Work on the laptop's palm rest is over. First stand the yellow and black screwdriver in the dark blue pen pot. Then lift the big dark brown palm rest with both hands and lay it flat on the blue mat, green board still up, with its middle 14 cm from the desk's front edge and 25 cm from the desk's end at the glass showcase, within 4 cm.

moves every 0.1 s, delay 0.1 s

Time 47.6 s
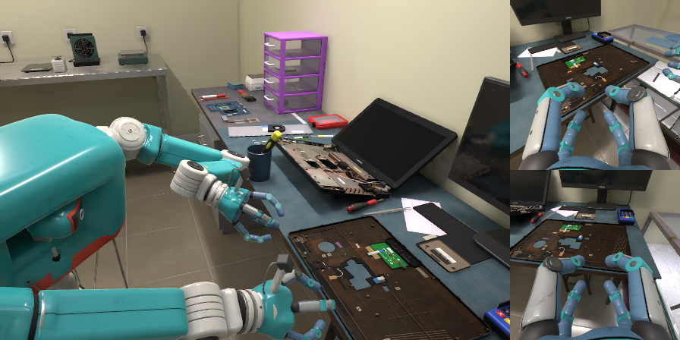C528 R525618353584538540507565424044t500472623i529500623m500529624r471500623e418571307 L509617407588538471503435424044t500529623i529500623m500471624r471500623e482624487

hold
hold
hold
hold
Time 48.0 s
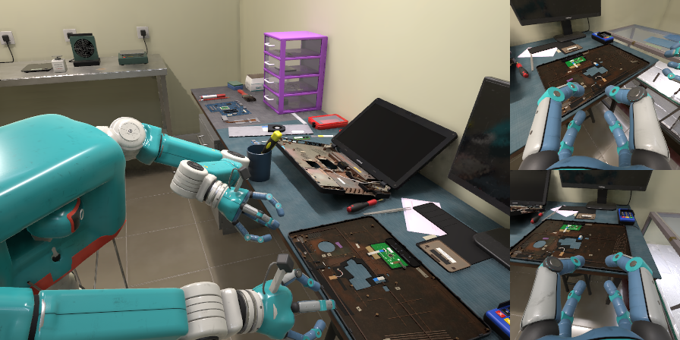C528 R525618353584538540507565424044t500472623i529500623m500529624r471500623e418571308 L509617407588538471503435424044t500529623i529500623m500471624r471500623e482624487

hold
hold
hold
hold
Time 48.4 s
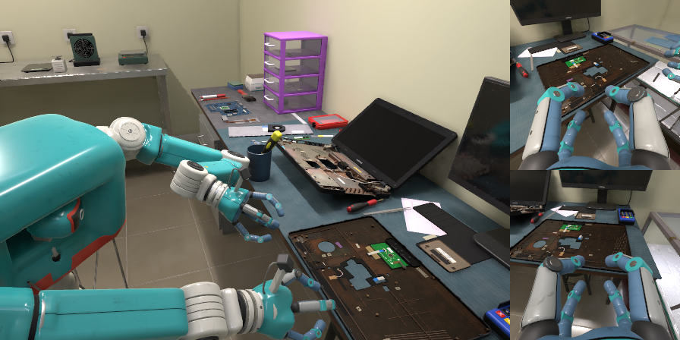C528 R525618353584538540507565424044t500472623i529500623m500529624r471500623e418571308 L509617407588538471503435424044t500529623i529500623m500471624r471500623e482624487

hold
hold
hold
hold
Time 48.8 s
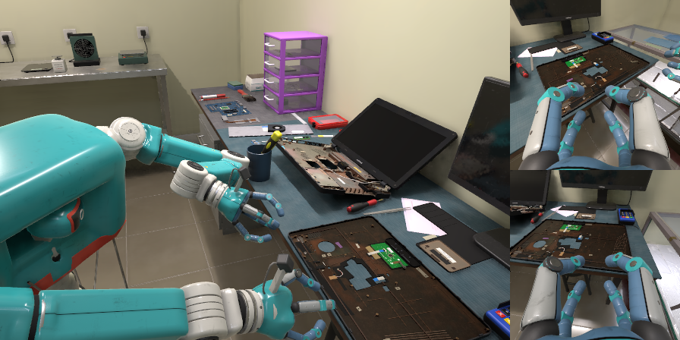C528 R525618353583538540507565424044t500472623i529500623m500529624r471500623e418571308 L509617407588538471503435424044t500529623i529500623m500471624r471500623e482624487

done
